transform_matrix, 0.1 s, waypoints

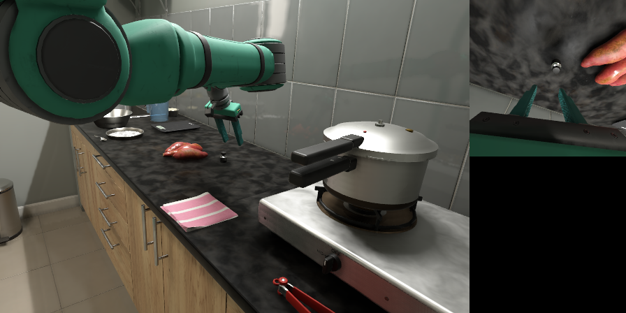R 112 853 921, 20 43 -88, -91 41 0, 58. Camera 297 -302 1256, -14 94 -32, 99 16 4
matrix: -0.363 -0.911 0.197 0.112 -0.802 0.413 0.431 0.853 -0.474 -0.002 -0.881 0.921; gripper: 0.058

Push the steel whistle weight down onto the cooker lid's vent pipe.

matrix: -0.370 -0.908 0.196 0.090 -0.802 0.419 0.426 0.824 -0.469 0.000 -0.883 0.921; gripper: 0.061
